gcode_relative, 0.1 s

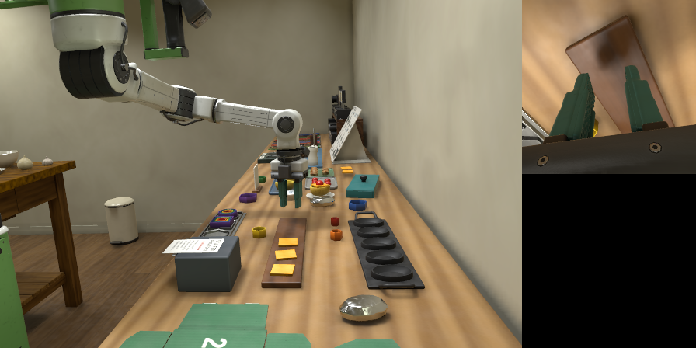R 696 306 70, -1 0 -100, 96 -29 -1, 32. Base. Camera 779 -837 386, -14 97 -20, 99 13 -6

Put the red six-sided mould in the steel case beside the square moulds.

G91 G1 X22.2 Y0.2 Z-1.7 A0.0 B0.0 C-1.9 S32.1
